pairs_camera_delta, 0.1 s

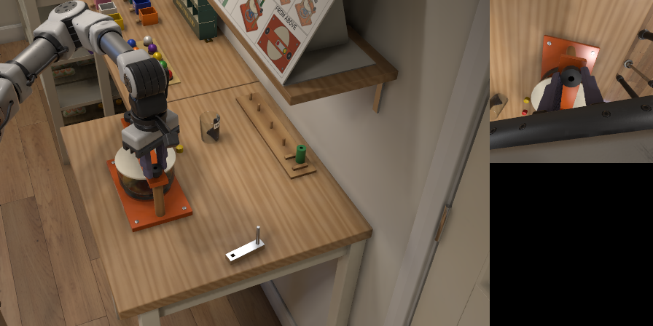R -187 9 1290, -2 74 67, -66 49 -56, 29. Base. Camera 1028, 2 -74 -67

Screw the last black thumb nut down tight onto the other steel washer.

position x=+0 y=+0 z=+0 rotation rx=+0.5 ry=+0.1 rz=-0.2 grip=+15 | base forward=+0 left=+0 turn_left=+0.0
